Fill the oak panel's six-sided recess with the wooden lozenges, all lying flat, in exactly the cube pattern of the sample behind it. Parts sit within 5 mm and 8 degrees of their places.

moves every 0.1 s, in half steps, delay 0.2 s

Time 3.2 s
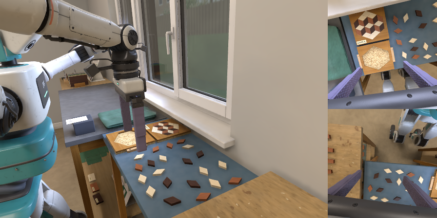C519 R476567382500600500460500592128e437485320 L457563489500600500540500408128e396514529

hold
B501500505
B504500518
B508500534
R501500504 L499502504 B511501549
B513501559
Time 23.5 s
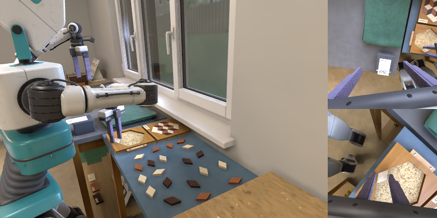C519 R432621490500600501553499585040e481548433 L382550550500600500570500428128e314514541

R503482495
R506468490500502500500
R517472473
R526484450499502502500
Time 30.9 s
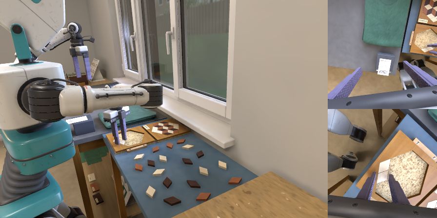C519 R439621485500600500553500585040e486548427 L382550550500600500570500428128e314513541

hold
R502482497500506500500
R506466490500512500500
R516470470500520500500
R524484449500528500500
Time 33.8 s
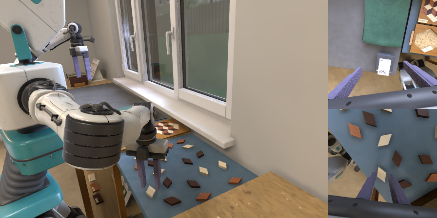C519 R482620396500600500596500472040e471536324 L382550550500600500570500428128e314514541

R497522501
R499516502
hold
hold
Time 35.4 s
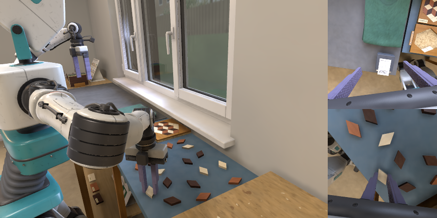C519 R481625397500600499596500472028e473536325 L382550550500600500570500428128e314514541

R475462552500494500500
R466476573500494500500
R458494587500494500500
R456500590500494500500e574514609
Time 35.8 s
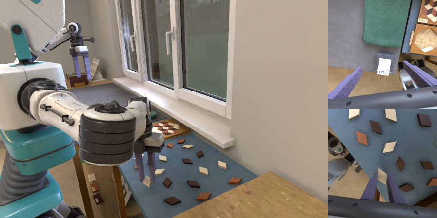C519 R478616403501600500597499474028e477537329 L382550550500600500570500428128e314514541

R458500591502494501500e561512615
R458500591502494501500e549514619
R455502592502494501500
R457500593502494501500
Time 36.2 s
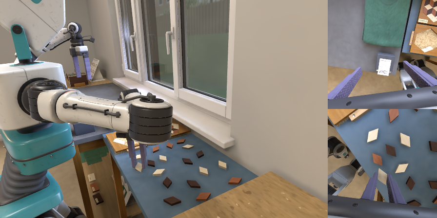C519 R469615423501600499598499478028e493541353 L382550550500600500570500428128e314514541

R455500592502494501500
R456500590502496501500
R456500590502496501500
R456500590502494501500e485502608
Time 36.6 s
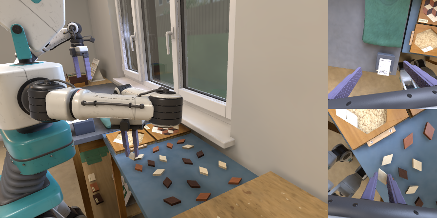C519 R459616444500600499599500483028e499545381 L382550550500600500570500428128e314513541

R458500591503494499500
R457498593503494499500
R457498593502494501500
R458500591502494501500
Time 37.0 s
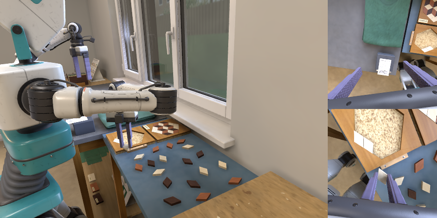C519 R449616464500600499599500486028e496546405 L382550550500600500570500428128e314514541

R459500590503494499500
R462502585503494499500
R466506573503494499500
R475508555
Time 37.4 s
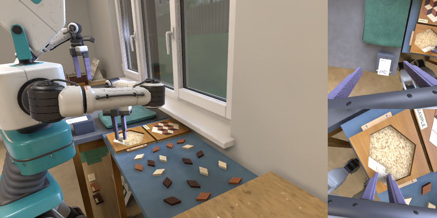C519 R439616484500600499600500491028e486547426 L382550550500600500570500428128e314514541

R484508537502496501500
R492506521
R496504510
hold
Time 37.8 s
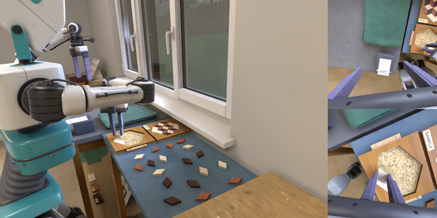C519 R433617497500600499600500494028e478547437 L382550550500600500570500428128e314514541

hold
hold
R502508501
R501516503
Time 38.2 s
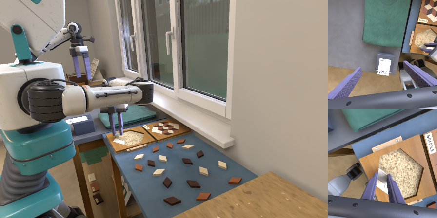C519 R433618498500600500600500495028e477548437 L382550550500600500570500428128e314514541

R501516503
R500510500
R498504496
R494502494
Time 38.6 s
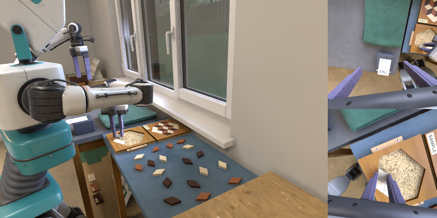C519 R433620499500600500600500495028e477549437 L382550550500600500570500428128e314514541

R497504498
R502504501500500500512
hold
R500502500
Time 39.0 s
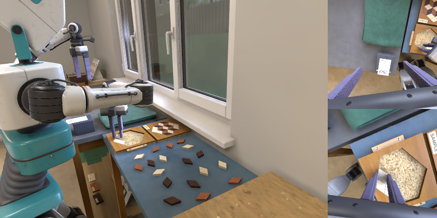C519 R432621498500600500600500495028e477549437 L382550550500600500570500428128e314514541

hold
R500500500
hold
hold
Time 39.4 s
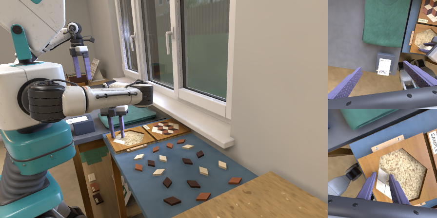C519 R432622498500600500600500495040e477550437 L382550550500600500570500428128e314514541

hold
R504482498500498500500
R511466493
R530472481500496500500
R554484470500494500500
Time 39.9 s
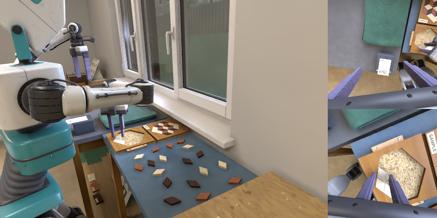C519 R433619498500600500600500496040e477549437 L382550550500600500570500428128e314514541

R573492458500492500500
R585498449500492500500
R590502445500494500500
R591502444498494499500
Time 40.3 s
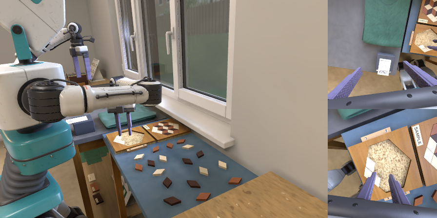C519 R446615490500600501600500501040e485546428 L382550550500600500570500428128e314514541

R591504444498492499500
R592506446498492499500
R585512449498494499500
R575518455498494499500
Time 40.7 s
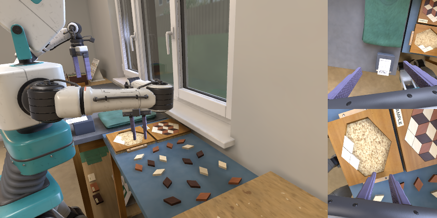C519 R467616478500600501600500506040e494545410 L382550550500600500570500428128e314514541

R559518466500494500500
R540514478500496500500
R518506490
R504502498
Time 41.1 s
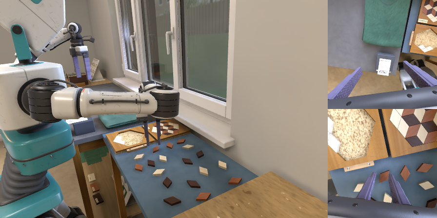C519 R482620469500600501599500511040e498546396 L382550550500600500570500428128e314514541

hold
hold
R498512499
R497522498
R498522499
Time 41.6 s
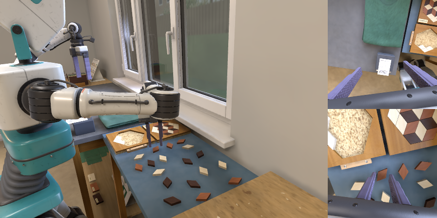C519 R483620468500600500599500511040e498546394 L382550550500600500570500428128e314514541

R500516500
hold
hold
R500500500500500500460
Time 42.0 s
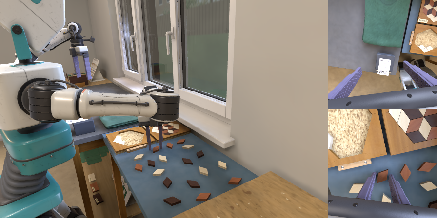C519 R483624468500600500599500511040e498548394 L382550550500600500570500428128e314514541

hold
hold
hold
hold
hold
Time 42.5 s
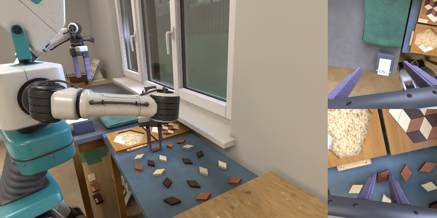C519 R483625468500600500599500511028e498548394 L382550550500600500570500428128e314514541

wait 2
R498482503
R490464508500502500500e501480510
R474458519500504500500e499476525
R456464529500506500500
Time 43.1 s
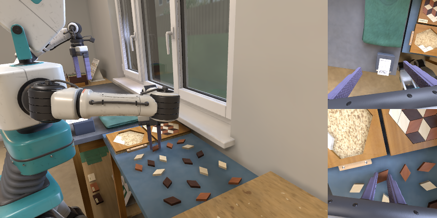C519 R482622468500600500599500511028e498548395 L382550550500600500570500428128e314514541

R439478542499506502500
R428492552499506502500
R423498556500506500500
R424500554501506498500
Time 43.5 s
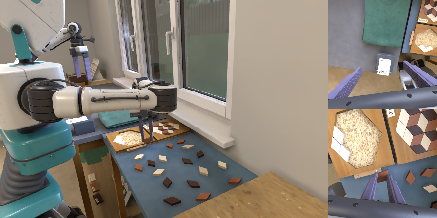C519 R471616476500600500600500506028e497544403 L382550550500600500570500428128e314514541

R424500554500508500500
R425502553500508500500
R429504550502506501500
R438506544502506501500
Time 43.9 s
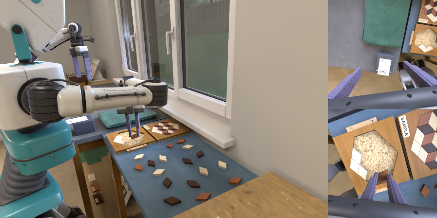C519 R454615488500600499600500501028e490545420 L382550550500600500570500428128e314514541

R454508533502506501500
R470508522
R483506513502502501500
R492504505
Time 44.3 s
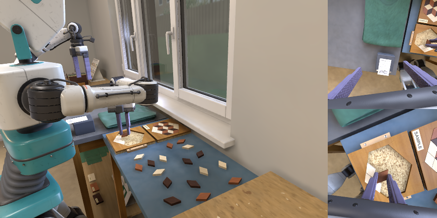C519 R442617497500600499600500497028e482547432 L382550550500600500570500428128e314514541

hold
R500500500
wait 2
R500508500
R500516500
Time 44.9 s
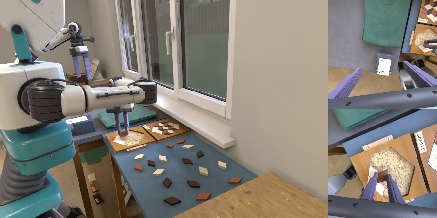C519 R440618498499600500600501496028e480547434 L382550550500600500570500428128e314514541

R500516500
R500510500501500498500
R496504500
R490502496
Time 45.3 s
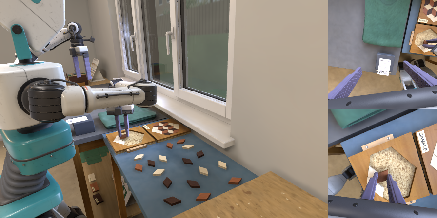C519 R440620498500600500600500496028e480548434 L382550550500600500570500428128e314514541

R495504497
R502504501499500502512
hold
hold
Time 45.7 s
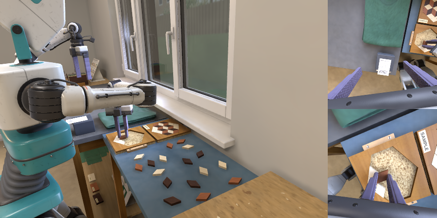C519 R439621497500600500600500496028e480549434 L382550550500600500570500428128e314514541

hold
hold
hold
R503482495
R507468488
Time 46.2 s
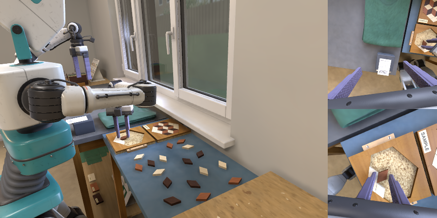C519 R440621498500600500600500496040e480549434 L382550550500600500570500428128e314514541

R521472470500496500500
R535484451500494500500
R548492431500494500500
R556498417498494499500
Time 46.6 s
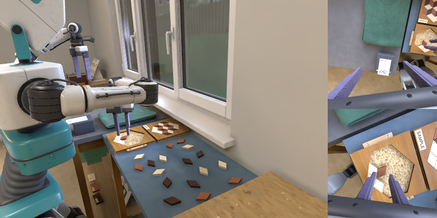C519 R442617494500600500600500497040e483547431 L382550550500600500570500428128e314514541

R559500412498494499500
R559502412497494501500
R559502412497494501500
R559502412498494499500
